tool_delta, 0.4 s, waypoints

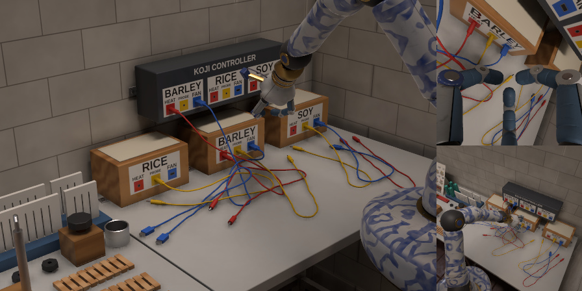R 118 563 1591, -22 77 61, 73 -29 62, 20, tips 0 -18 133, 15 9 133, -16 9 133. Base. Camera 1548, -1 38 92, 100 1 0

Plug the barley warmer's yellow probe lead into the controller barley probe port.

R444561558489482518501i501500500m500500500 B500500500
